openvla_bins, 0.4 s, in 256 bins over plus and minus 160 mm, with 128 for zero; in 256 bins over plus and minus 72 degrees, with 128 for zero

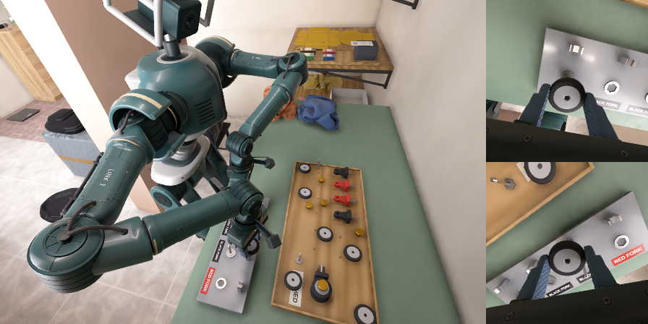R 20 226 633, 7 73 68, -58 59 -56, 48. L 5 102 781, 7 72 69, -26 68 -69, 48. Base. Camera 703, -7 -73 -68

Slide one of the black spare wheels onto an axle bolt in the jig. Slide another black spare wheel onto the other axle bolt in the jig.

86 127 145 128 128 128 82 128 128 128 128 128 128 82 128 128 128
